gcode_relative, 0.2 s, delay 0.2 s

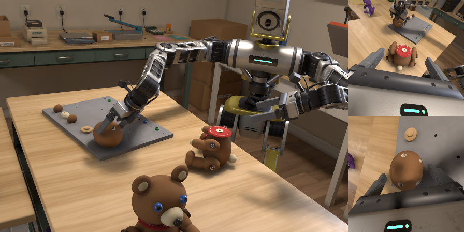R 597 -454 80, 3 -59 -81, -95 23 -20, 110. L 543 17 213, -6 -90 -43, -100 6 0, 110. Base. Camera 1607 17 625, -89 -22 -40, -28 96 8

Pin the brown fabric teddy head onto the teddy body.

T1 G91 G1 X0.7 Y-3.9 Z-7.0
